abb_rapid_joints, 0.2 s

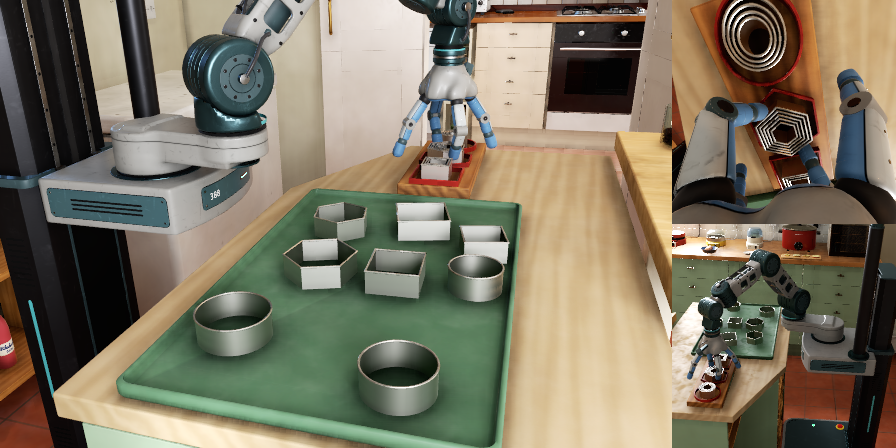R joints 8 -57 35 87 0 58 109, 516 307 57, 0 0 -100, 50 -87 0, 64, tips 0 -42 157, 97 0 156, 0 42 157, -98 0 156. Torso joints 582. Base. Camera 673 -891 383, -29 88 -38, 95 30 -3
MoveAbsJ [8.4,-57.0,34.6,87.1,-0.1,58.2,109.0], vmax, fine, tool0;
g_MoveTo 64.1;
Set_thumb [0.0,-41.5,157.0];
Set_index [97.2,0.0,156.2];
Set_middle [0.0,41.6,157.5];
Set_ring [-97.9,0.0,155.9];
Set_torso [581.8];
Set_base [0.0,0.0,0.0];

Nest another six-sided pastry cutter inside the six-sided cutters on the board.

MoveAbsJ [8.5,-57.1,34.5,87.2,-0.1,58.0,109.0], vmax, fine, tool0;
g_MoveTo 66.2;
Set_thumb [0.0,-43.7,157.0];
Set_index [97.1,0.0,156.3];
Set_middle [0.0,43.7,157.5];
Set_ring [-97.5,0.0,156.0];
Set_base [0.1,0.0,0.0];
